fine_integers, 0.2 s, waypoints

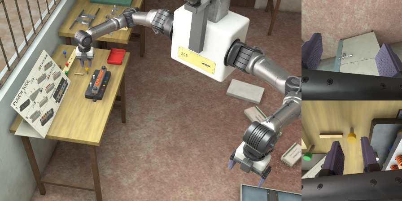R 230 -630 80, 0 0 -100, -63 78 0, 32. L 577 511 436, 0 0 -100, 0 100 0, 94. Base. Camera 1327 685 1428, -57 -44 -70, -62 78 2
22950,-63016,8031,10506,-29607,46,3197,57721,51094,43636,-9,31413,-8,9400,0,0,0

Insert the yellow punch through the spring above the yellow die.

22952,-63015,7231,10509,-29588,50,3197,57714,51101,43613,-8,31414,-6,9400,-8,0,2
